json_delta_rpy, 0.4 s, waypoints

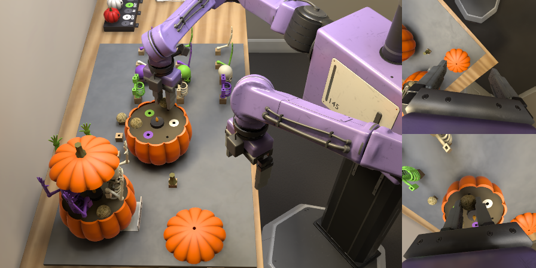R 416 -412 160, 1 -1 -100, -46 89 -1, 30. L 423 -23 292, 0 0 -100, 0 100 0, 94. Base. Camera 817 428 1100, -34 -55 -76, -84 54 -2

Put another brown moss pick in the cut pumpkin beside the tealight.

{"right": {"position": {"x": -4.0, "y": 0.0, "z": -4.4}, "rotation": {"roll": 0.1, "pitch": 0.5, "yaw": 1.5}, "grip": 0.29}, "left": {"position": {"x": 0.6, "y": 0.2, "z": -0.2}}, "base": {"forward": -0.4, "left": 0.0, "turn_left": 0.0}}
